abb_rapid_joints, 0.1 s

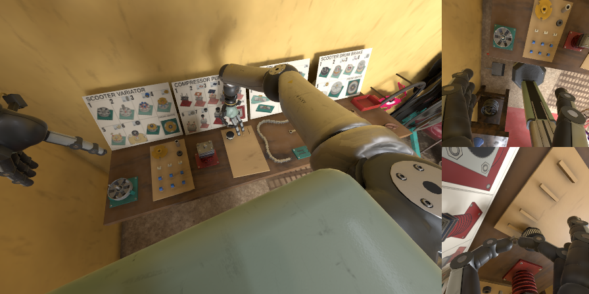R joints 82 21 -116 39 -70 23 -98, 638 -294 70, -12 7 -99, -86 -51 7, 7, tips 0 -14 128, 23 86 141, 0 11 131, -23 87 140. L joints 153 45 -130 126 -74 38 -109, 415 250 421, 0 0 -100, 0 -100 0, 126, tips 0 76 145, 23 -74 147, 0 -74 147, -23 -74 147. Torso joints 863. Base. Head -23 57. Camera 121 -27 736, 50 -21 -84, -39 -92 0
T_ROB_R: MoveAbsJ [82.3,20.8,-115.9,39.3,-70.3,23.3,-98.2], vmax, fine, tool0;
T_ROB_R: g_MoveTo 7.1;
T_ROB_R: Set_thumb [0.0,-13.6,128.5];
T_ROB_R: Set_index [23.0,86.0,141.1];
T_ROB_R: Set_middle [0.0,11.2,131.0];
T_ROB_R: Set_ring [-23.0,87.1,140.3];
T_ROB_L: MoveAbsJ [152.6,45.3,-130.4,126.2,-73.5,37.8,-108.8], vmax, fine, tool0;
T_ROB_L: g_MoveTo 126.1;
T_ROB_L: Set_thumb [0.0,75.7,144.9];
T_ROB_L: Set_index [23.0,-74.0,146.6];
T_ROB_L: Set_middle [0.0,-74.0,146.6];
T_ROB_L: Set_ring [-23.0,-74.0,146.6];
Set_torso [863.1];
Set_base [0.0,0.0,0.0];
Set_head [-22.9,56.8];

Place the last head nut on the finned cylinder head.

T_ROB_R: MoveAbsJ [85.9,23.6,-113.9,49.5,-73.0,20.1,-99.1], vmax, fine, tool0;
T_ROB_R: g_MoveTo 0.0;
T_ROB_R: Set_thumb [0.0,-11.6,127.5];
T_ROB_R: Set_index [23.0,89.1,139.2];
T_ROB_R: Set_middle [0.0,8.2,129.7];
T_ROB_R: Set_ring [-23.0,89.1,139.8];
T_ROB_L: MoveAbsJ [152.6,45.2,-130.5,126.1,-73.6,37.8,-109.0], vmax, fine, tool0;
Set_base [0.0,-0.1,0.0];
